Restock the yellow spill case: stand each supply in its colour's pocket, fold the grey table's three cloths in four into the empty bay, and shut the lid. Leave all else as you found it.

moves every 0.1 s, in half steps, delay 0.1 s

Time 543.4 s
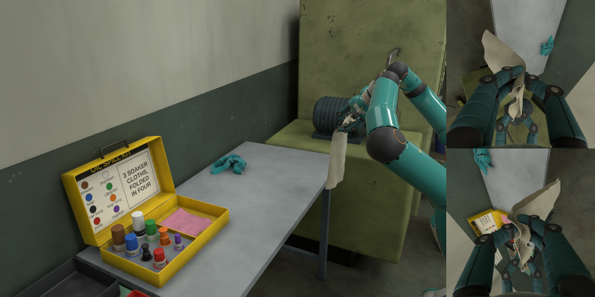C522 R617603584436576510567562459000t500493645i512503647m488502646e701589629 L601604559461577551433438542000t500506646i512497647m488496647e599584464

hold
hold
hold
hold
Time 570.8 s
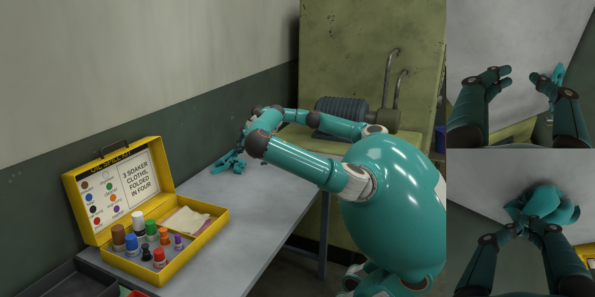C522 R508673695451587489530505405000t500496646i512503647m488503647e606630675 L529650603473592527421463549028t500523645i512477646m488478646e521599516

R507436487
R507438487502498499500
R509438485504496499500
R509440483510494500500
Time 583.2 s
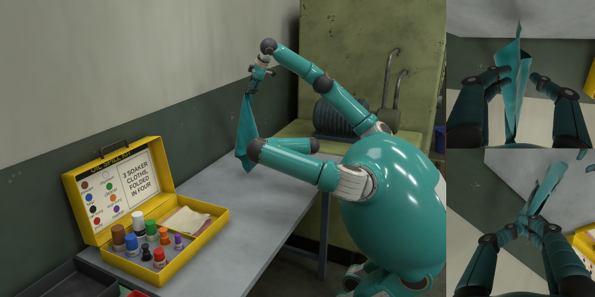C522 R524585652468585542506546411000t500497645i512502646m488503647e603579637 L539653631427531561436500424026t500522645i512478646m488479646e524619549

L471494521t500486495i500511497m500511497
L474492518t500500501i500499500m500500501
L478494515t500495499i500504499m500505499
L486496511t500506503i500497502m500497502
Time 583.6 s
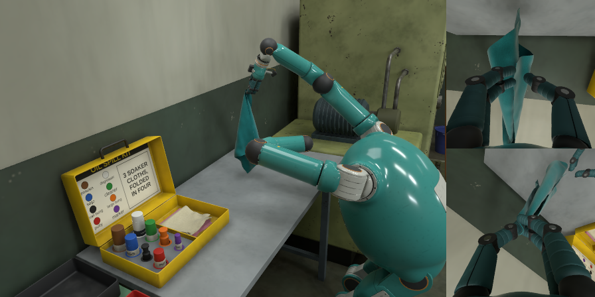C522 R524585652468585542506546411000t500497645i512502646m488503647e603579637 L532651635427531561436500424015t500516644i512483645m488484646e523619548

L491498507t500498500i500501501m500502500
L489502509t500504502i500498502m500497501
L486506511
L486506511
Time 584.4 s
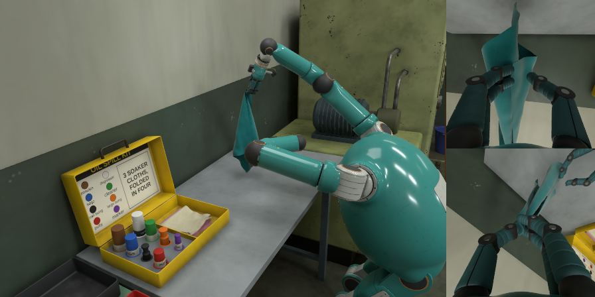C522 R524585652468585542506546411000t500497645i512502646m488503647e603579636 L526653640427531561436500424020t500519645i512482647m488482646e522620547

L487504510
L487504510
L487506510
L487506510
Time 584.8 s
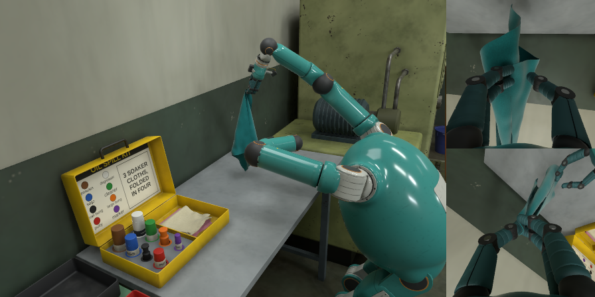C522 R524585652468585542506546411000t500497645i512502646m488503647e603579636 L523654642427531561435500424020t500519645i512482647m488482646e522621547

L489506509
L494504505
hold
hold
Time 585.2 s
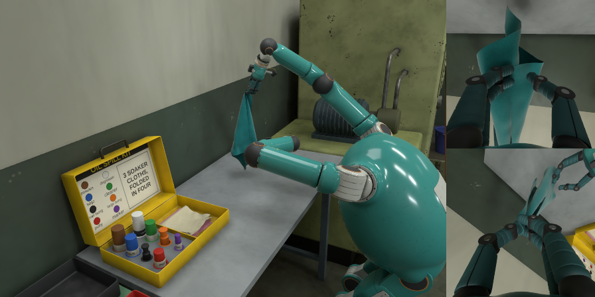C522 R524585652468585542506546411000t500497645i512502646m488503647e603579636 L522655643427531561435500424020t500519645i512482647m488482646e522622547

hold
hold
hold
hold
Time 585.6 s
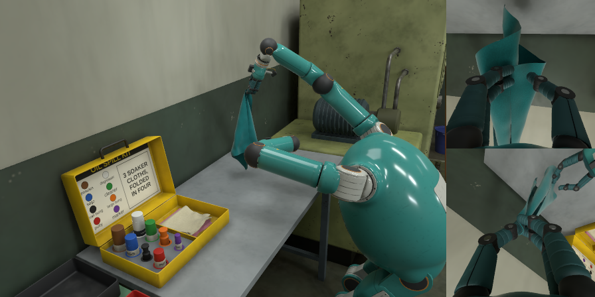C522 R524585652468585542506546411000t500497645i512502646m488503647e603579636 L522655643427531561435500424020t500519645i512482647m488482646e522622547

hold
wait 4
L503498498t500501500
L508496497t500502500i500499500m500499500
L512496493
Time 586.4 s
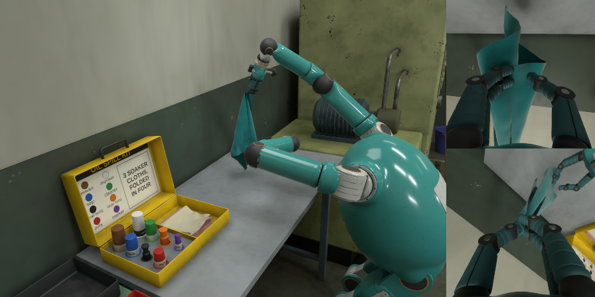C522 R524585652468585542506546411000t500497645i512502646m488503647e603579636 L522655643427531561435500424020t500519645i512482647m488482646e522622547

L517496492t500502500i500498500m500498500
L520494489m500498500
L521492488t500503500i500497500m500497500
L524492489t500502500e507484505
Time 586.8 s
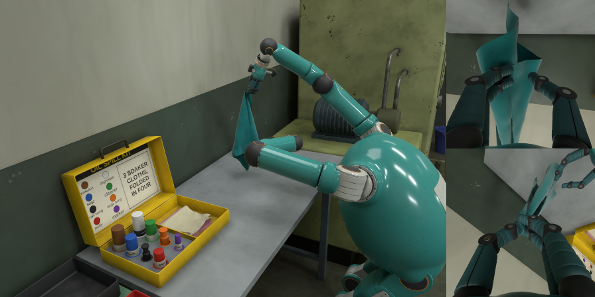C522 R524585652468585542506546411000t500497645i512502646m488503647e603579636 L526653641427531561435500424024t500521645i512480647m488480646e522621548

L523492487t500503500i500497500m500497500e505484503
L520492489e502496503
L514494492m500498500e504498505
L511496494t500501500
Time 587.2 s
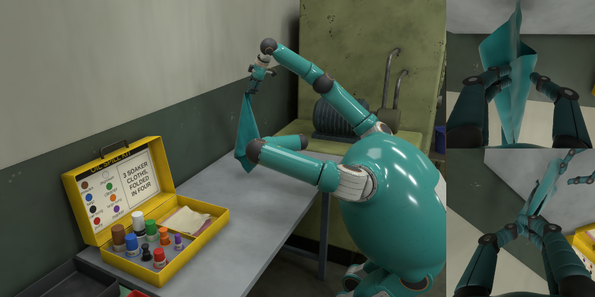C522 R524585652468585542506546411000t500497645i512502646m488503647e603579637 L531652638427531561435500424030t500524645i512477647m488477646e523619549

L508498497
L503500498
hold
hold
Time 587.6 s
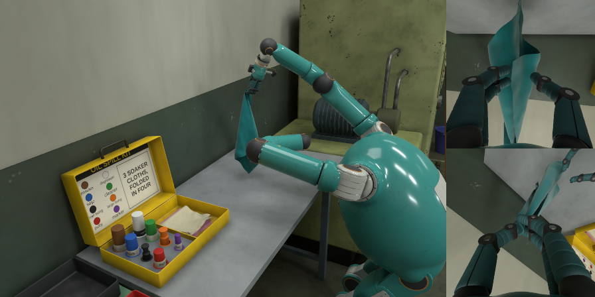C522 R524585652468585542506546411000t500497645i512502646m488503647e603579637 L532651637427531561435500424031t500525645i512477647m488476646e523619549

hold
hold
hold
hold
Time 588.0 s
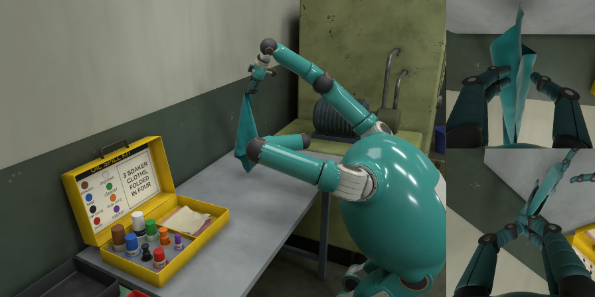C522 R524585652468585542506546411000t500497645i512502646m488503647e603579637 L532651637427531561435500424031t500525645i512477647m488476646e523619549

hold
hold
hold
hold
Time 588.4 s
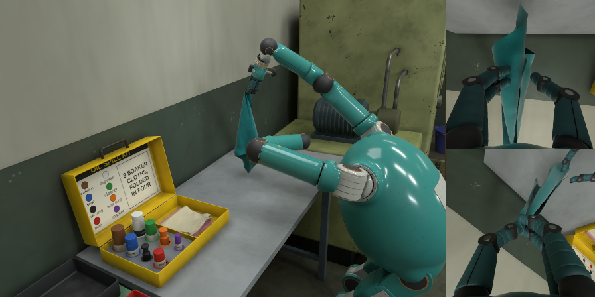C522 R524585652468585542506546411000t500497645i512502646m488503647e603579637 L532651637427531561435500424031t500525645i512477647m488476646e523619549

hold
hold
hold
hold
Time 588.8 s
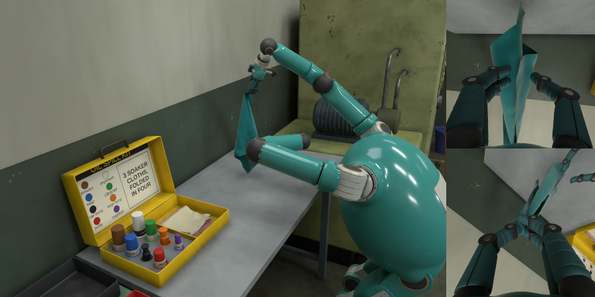C522 R524585652468585542506546411000t500497645i512502646m488503647e603579637 L532651637427531561435500424031t500525645i512477647m488476646e523619549

hold
hold
hold
hold
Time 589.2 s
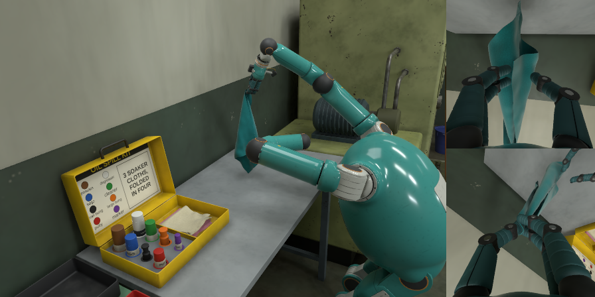C522 R524585652468585542506546411000t500497645i512502646m488503647e603579637 L532651637427531561435500424031t500525645i512477647m488476646e523619549

hold
hold
hold
hold
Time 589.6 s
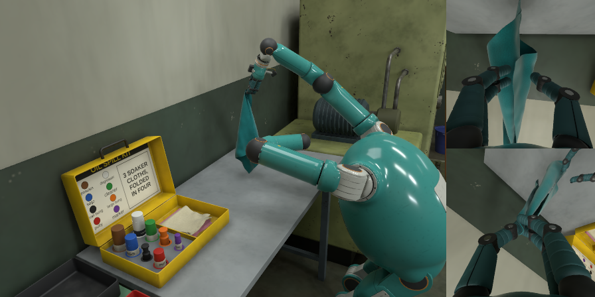C522 R524585652468585542506546411000t500497645i512502646m488503647e603579637 L532651637427531561435500424031t500525645i512477647m488476646e523619549

hold
hold
hold
hold
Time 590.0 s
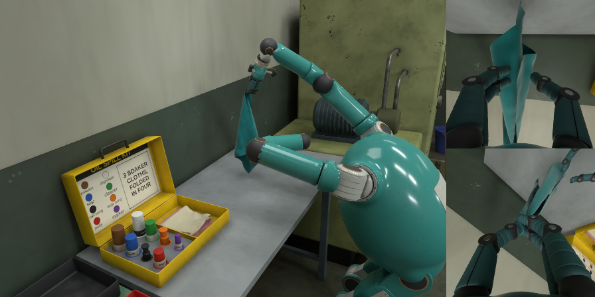C522 R524585652468585542506546411000t500497645i512502646m488503647e603579637 L532651637427531561435500424031t500525645i512477647m488476646e523619549

hold
hold
hold
L495502504t500499500i500502500m500501500
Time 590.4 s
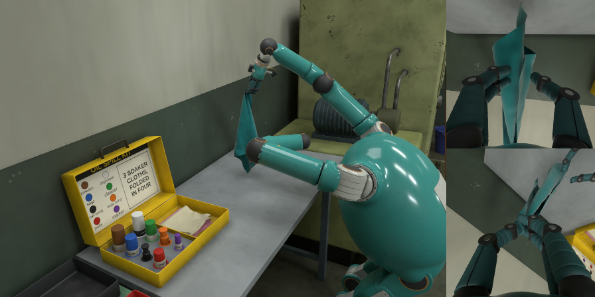C522 R524585652468585542506546411000t500497645i512502646m488503647e603579637 L532651637427531561435500424031t500525645i512477647m488476646e523619549

L489504506t500495499i500505499m500504500
L487506506t500497499i500503499m500502500
L484506505t500489497i500508498m500508498
L485506507t500500501i500499500m500501500
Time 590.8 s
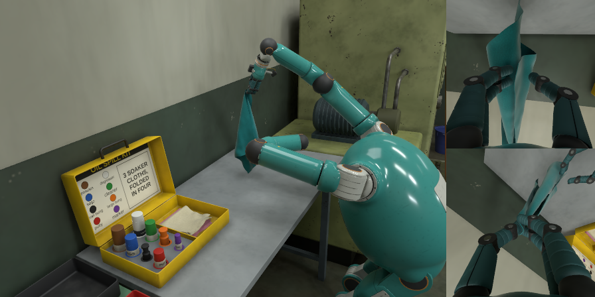C522 R524585652468585542506546411000t500497645i512502646m488503647e603579637 L529652639427531561435500424022t500520644i512481646m488480646e523620548

L485504510i500498501m500499501
L486504511m500497501
L487506510
L487506510t500501500
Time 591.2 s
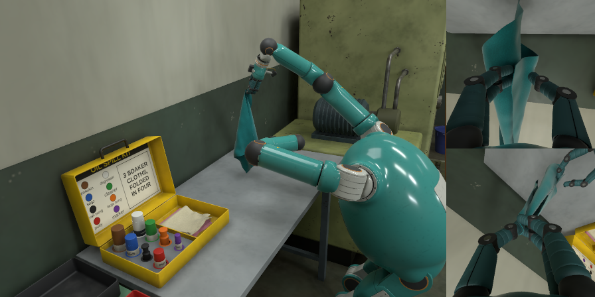C522 R524585652468585542506546411000t500497645i512502646m488503647e603579637 L526653641427531561435500424025t500521646i512480647m488479647e523621548

L487506510
L489506511
L489504509
L494502505
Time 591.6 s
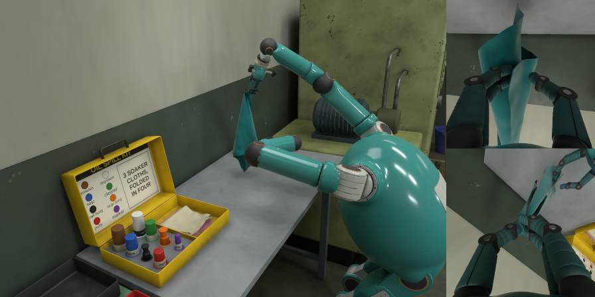C522 R524585652468585542506546411000t500497645i512502646m488503647e603579637 L523655643427531561436500424026t500522646i512479647m488479647e522622548

hold
hold
hold
hold
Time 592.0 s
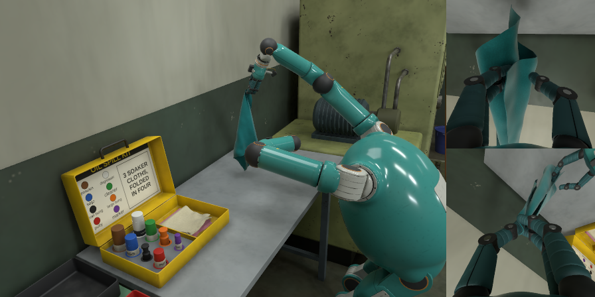C522 R524585652468585542506546411000t500497645i512502646m488503647e603579637 L523655643427531561435500424026t500522646i512479647m488479647e522622548

hold
hold
hold
hold
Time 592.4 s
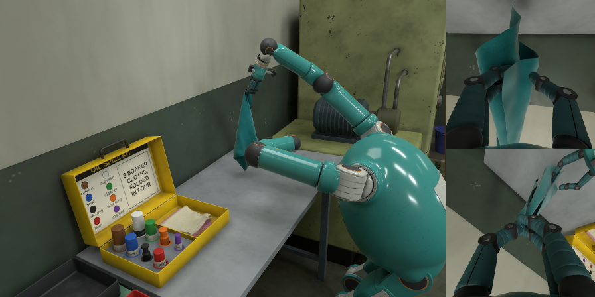C522 R524585652468585542506546411000t500497645i512502646m488503647e603579637 L523655643427531561435500424026t500522646i512479647m488479647e522622548

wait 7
L505500503t500497499i500502499m500502499
L509498505t500491497i500507498m500507498
L508498504t500495500i500505500m500504500
Lt500497501m500503501
Lt500498501i500503501m500502501
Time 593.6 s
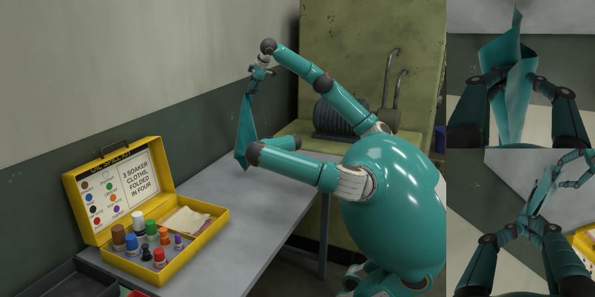C522 R524585652468585542506546411000t500497645i512502646m488503647e603579637 L524654644427531561435500424015t500516645i512484646m488483646e523622549

Lt500496500i500504500m500504500
Lt500496500i500505500m500505500
Lt500496500i500505500m500505500
Lt500496500i500505500m500504500
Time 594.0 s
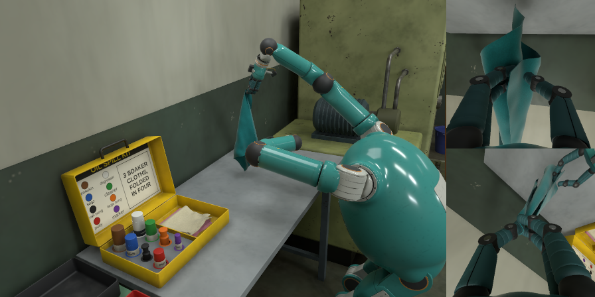C522 R524585652468585542506546411000t500497645i512502646m488503647e603579637 L524654644427531561435500424006t500512645i512489647m488488646e523622549

Lt500496500i500505500m500505500
Lt500496500i500505500m500505500
Lt500496500i500505500m500505500
Lt500495500i500506500m500505500
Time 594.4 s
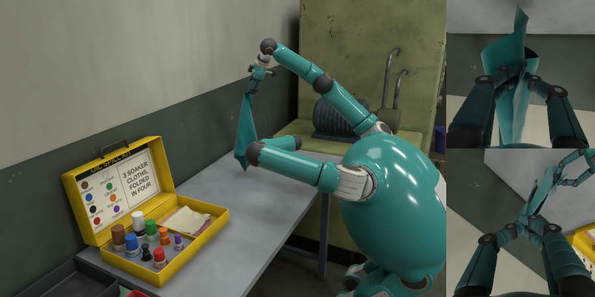C522 R524585652468585542506546411000t500497645i512502646m488503647e603579637 L524654644427531561435500424000t500509646i512493647m488492647e523622549

Li500507499m500506499
Lt500499499m500507499
Lt500487494i500512495m500510496
Lt500475486i500521489m500519490
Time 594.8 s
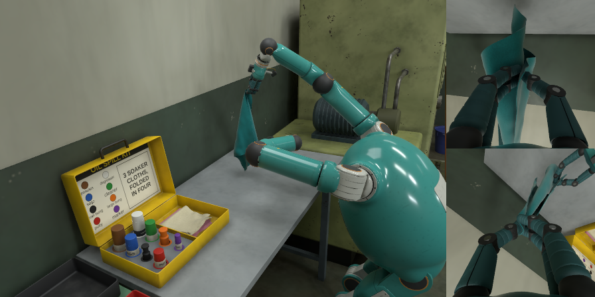C522 R524585652468585542506546411000t500497645i512502646m488503647e603579637 L524654644427531561435500424000t500510647i512494649m488494648e523622549

Lt500465477i500528483m500526484
Lt500467477i500528483m500526484
Li500526484
Lt500470479
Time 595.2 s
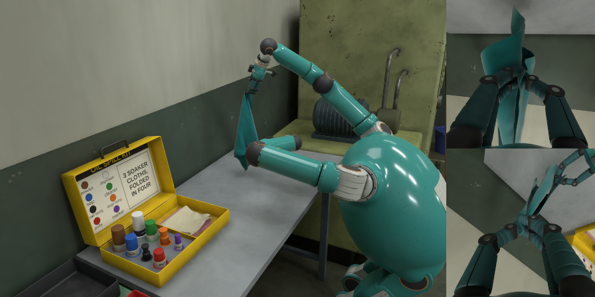C522 R524585652468585542506546411000t500497645i512502646m488503647e603579637 L524654644427531561435500424000t500505645i512498647m488497646e523622549

Lm500524485
hold
hold
hold
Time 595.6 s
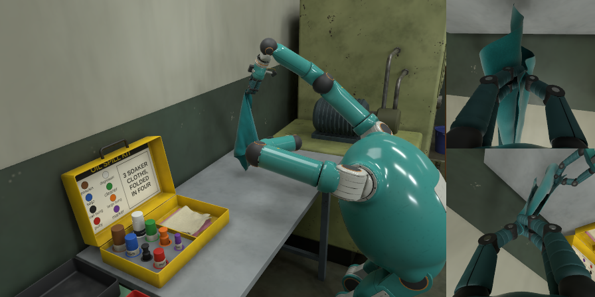C522 R524585652468585542506546411000t500497645i512502646m488503647e603579637 L524654644427531561435500424000t500505645i512498647m488497646e523622549

hold
hold
R497502502500498500500 L504498499499498498500
R494504505502496499500 L509498498496498495500
R492506509506490498500 L516496495494498492500
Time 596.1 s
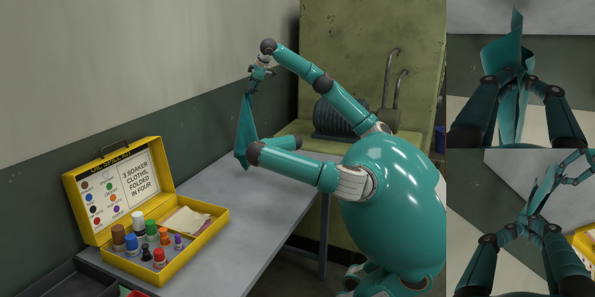C522 R523586652467585542508546412000t500497645i512502646m488503647e603579637 L525654644427533560436500423000t500505645i512498647m488497646e523622550

R490510510508486497500 L522496493491498489500e507482505
R489512511506484495500 L525494493490500487500
R486512514506484495500 L527494492490498487500
R486514514506484495500 L527494492492498486500
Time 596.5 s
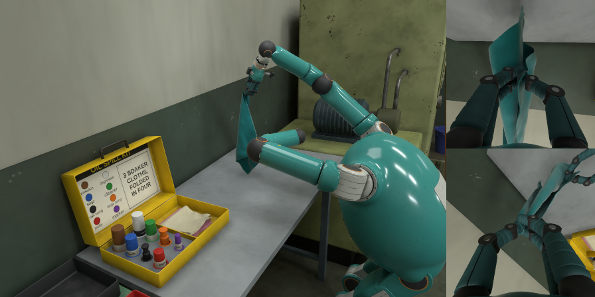C522 R520588655465584542519551416000t500498645i512501646m488503647e603580639 L531653642430543557437500422000t500505645i512498646m488497646e525618551

R487514513508482497500 L525492493490498485500
R489512511508482497500 L525492493489498486500
R490512513508484494500 L528492493490498487500
R489512511508482494500 L528490493490498487500
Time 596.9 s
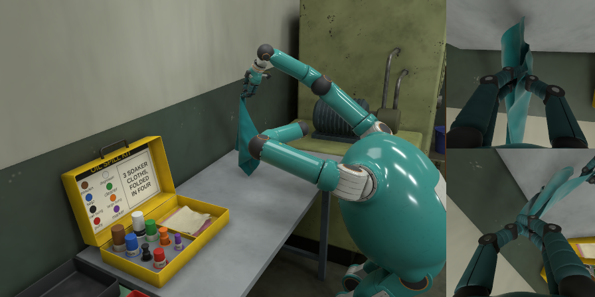C522 R518591658463583542532554422000t500498645i512501646m488504647e602582642 L537652640434554552438501421000t500504645i512499646m488497646e527616553

R489514511508482497500 L527488492490496487500
R491514512508484497500 L525488493489496486500
R491514512506484495500 L526488495489498486500
R490514510508482494500 L527486492490498487500
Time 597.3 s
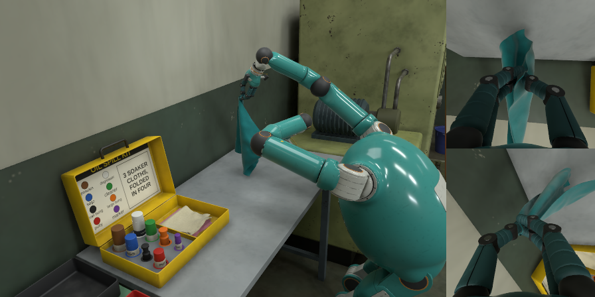C522 R515594661460582542544557430000t500498645i512501646m488504647e603584645 L543650639439565546440501420000t500504644i512499646m488497646e529614555

R492514509509482495500 L527484492492498486500
R495514509508482497500 L526482495492498486500
R496514511506482495500 L526482495489498486500
R496514511506484495500 L525480493489498486500e515480509
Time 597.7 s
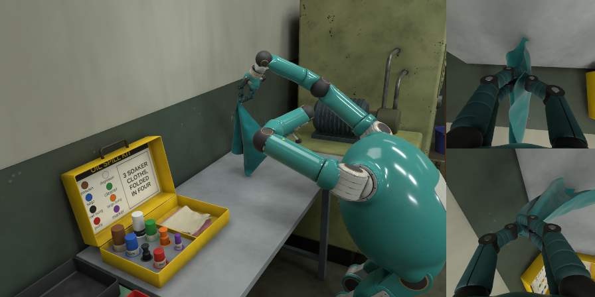C522 R514597663458581541555559440000t500498645i512501646m488504647e603586649 L549646637446574540442502419000t500504644i512499646m488497646e531611558

R497514505509484495500e510502513 L523478494490498487500e517468502
R497514505509482495500 L523476494490498487500e518462501
R499510506506482495500 L525474493490498487500e518464501
R499512506506482495500 L525474493490498485500e518466501
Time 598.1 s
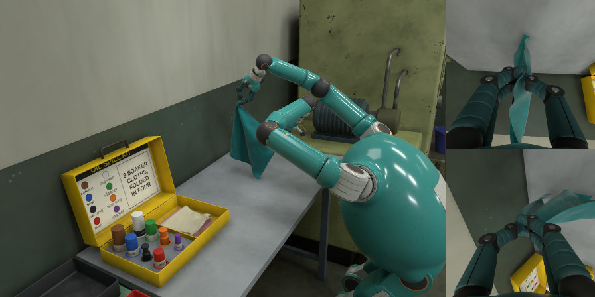C522 R513600664456580540564560452000t500498645i512501646m488504647e605587651 L554641635453581534443501418000t500503644i512500646m488496646e535604558

R499512506508482497500 L523474494490498485500m500525485e520464499
R499514506509484495500 L521472494490498487500
R501512504508484494500 L521470494490498487500
R502512503506482495500 L519470495489498486500e520476502
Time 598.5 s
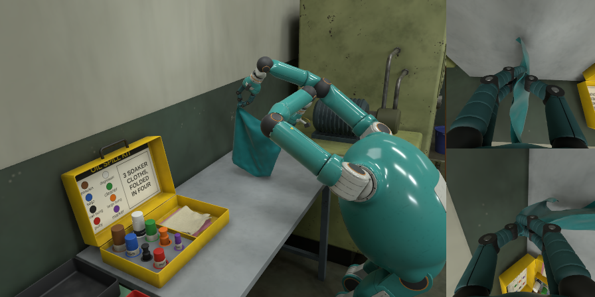C522 R513603665454580539572560464000t500498645i512501646m488504647e607588655 L559635634461588527445501417000t500503644i512500646m488496647e539598559

R502510503508482497500 L519468495490498487500e526464500
R502510503509484495500 L519466495493498488500e521472501
R501510502508484494500 L518466496494498489500e518482504
R500512500506482495500 L513466497494498492500
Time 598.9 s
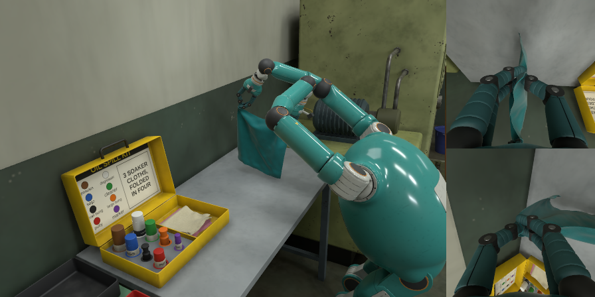C522 R513605666452579538578558477000t500498645i512500646m488504647e609589658 L564628633469593521446501416000t500503644i512500645m488496647e544592559

R501508502506482495500 L513464497495500494500
R502506503508482494500 L513462497496500495500
R503508500509482495500 L513462497496498495500
R502508499508482497500 L512462499496498495500
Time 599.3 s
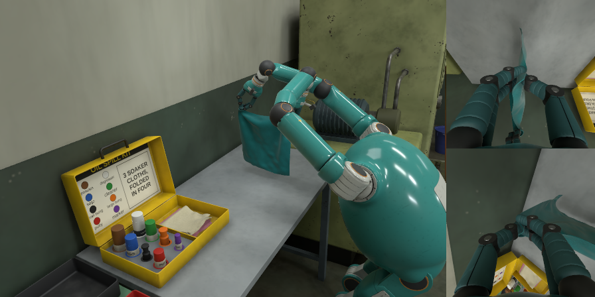C522 R514607666450579535582556491000t500498645i512500646m488504647e610591660 L566619632473595517447500415000t500503644i512500645m488496647e548589560

R501508502506484495500 L512462499496500495500
R501508502506484495500 L509462498498500497500
R503506500508484497500 L509464498498500497500
R503504500506488498500 L509474498
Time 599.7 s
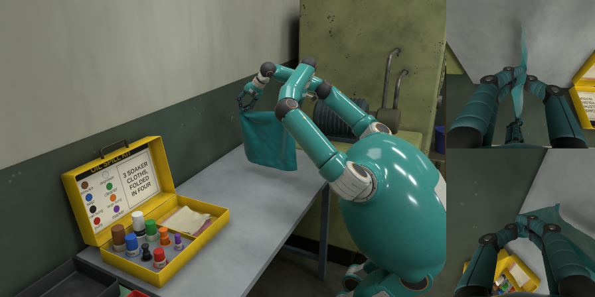C522 R514609666448579533584554504000t500498644i512501646m488504647e612592663 L569611632476596515447500415000t500503644i512500645m488496647e553586562

R500504500503492498500 L504484499499500498500
L500492500
hold
hold
